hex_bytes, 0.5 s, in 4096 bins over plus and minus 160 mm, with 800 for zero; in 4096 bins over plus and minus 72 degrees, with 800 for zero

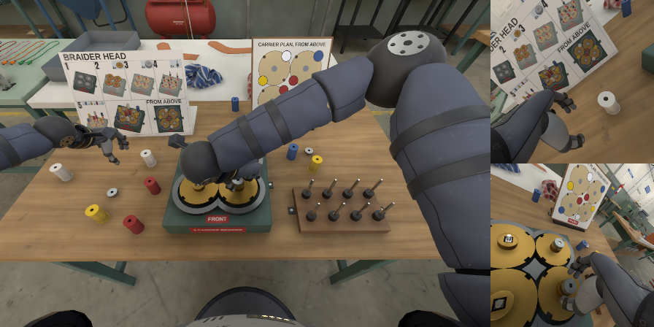R -15 456 304, 2 100 1, 61 -2 79, 44, tips 15 16 124, 24 75 125, 6 75 125, -10 41 62, -21 40 56. L -418 510 444, 0 100 0, 4 0 -100, 50, tips 15 -14 124, 24 -79 126, 6 -79 125, -10 -40 66, -21 -39 59. Base. Head 0 52. Camera 571, 0 78 62, 100 0 0

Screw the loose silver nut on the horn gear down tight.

8197C88018188088008FC8008008008008008008008008008017EE82680E7FD82A8008008008008008007AC800800800800800800800800800800800800800800800800800800800800
